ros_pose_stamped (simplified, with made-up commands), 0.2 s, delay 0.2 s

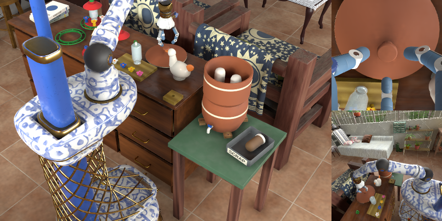R 633 179 260, 0 0 -100, -40 -92 0, 55, tips 0 -36 147, 31 18 146, -31 18 147. Base. Camera -713 -1103 1412, 54 52 -66, 68 -73 -1
pose: {position: {x: 0.6329, y: 0.1794, z: 0.2603}, orientation: {x: 0.979, y: -0.203, z: -0.001, w: 0.001}}
gripper: {position: 0.0552}
thumb: {thumb_x: 0.0000, thumb_y: -0.0358, thumb_z: 0.1469}
index: {index_x: 0.0310, index_y: 0.0178, index_z: 0.1465}
middle: {middle_x: -0.0306, middle_y: 0.0177, middle_z: 0.1467}
base: {forward: 0.0000, left: 0.0000, turn_left: 0.000}

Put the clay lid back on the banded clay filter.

pose: {position: {x: 0.6330, y: 0.1786, z: 0.2510}, orientation: {x: 0.979, y: -0.203, z: -0.001, w: 0.001}}
gripper: {position: 0.0401}
thumb: {thumb_x: 0.0000, thumb_y: -0.0302, thumb_z: 0.1459}
index: {index_x: 0.0260, index_y: 0.0153, index_z: 0.1455}
middle: {middle_x: -0.0251, middle_y: 0.0142, middle_z: 0.1452}
base: {forward: -0.0001, left: 0.0001, turn_left: 0.000}
